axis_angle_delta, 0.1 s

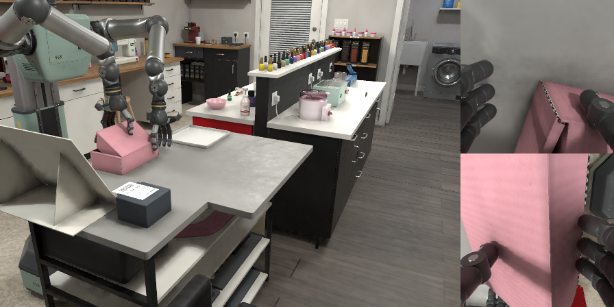R 483 -101 122, 12 0 -99, -99 -2 -12, 72, tips 0 -45 145, 23 44 147, 0 44 146, -23 44 147. L 585 10 48, 8 -16 -98, 23 -96 17, 79, tips 0 49 145, 23 -47 147, 0 -47 147, -23 -47 147. Base. Camera 1508 -1204 588, -41 84 -36, 90 44 1

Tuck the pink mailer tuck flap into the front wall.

right position: 0.6 0.0 -0.9; rotation: -0.05 -1.00 -0.01 2.5; gripper: 7.1; thumb: 0.0 0.0 0.0; index: 0.0 -0.2 0.0; middle: 0.0 0.0 0.0; ring: 0.0 -0.1 0.0
left position: 0.0 0.0 0.0; rotation: 0.04 0.09 -0.99 0.1; gripper: 7.8; thumb: 0.0 0.0 -0.1; index: 0.0 -0.1 0.0; middle: 0.0 -0.1 0.0; ring: 0.0 0.0 0.0
base: 0.0 0.0 0.0
